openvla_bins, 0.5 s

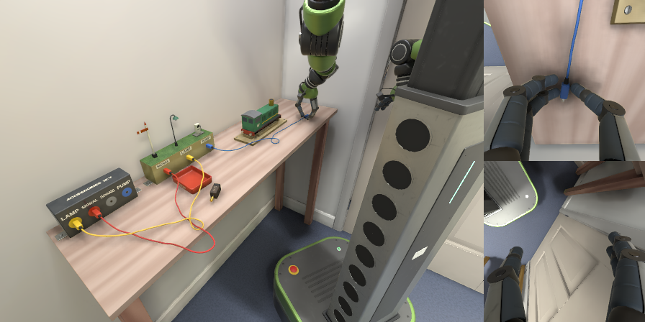R 546 -151 870, 9 61 79, -7 -79 61, 126, tips 0 -75 146, 12 74 147, -12 74 147. L 304 -218 1114, 7 82 57, -71 -36 60, 17, tips 0 18 145, 12 -18 146, -12 -13 147. Base. Camera 464, -5 -83 -55

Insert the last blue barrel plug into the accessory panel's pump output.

128 128 128 128 128 128 255 128 128 128 128 128 128 128 128 128 128 128 128 128 128 128 22 128 129 128 128 133 128 128 128 127 128 128 128
